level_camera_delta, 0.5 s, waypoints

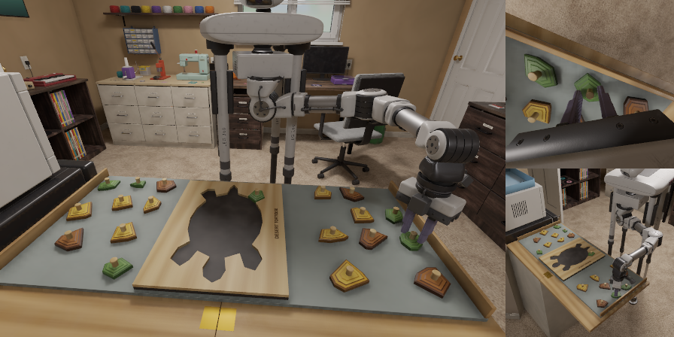R 386 409 436, 0 100 0, 51 0 -86, 29. Base. Camera 449, 0 48 88, 100 -1 0

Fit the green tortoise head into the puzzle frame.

R500498500500500500471 B500500500
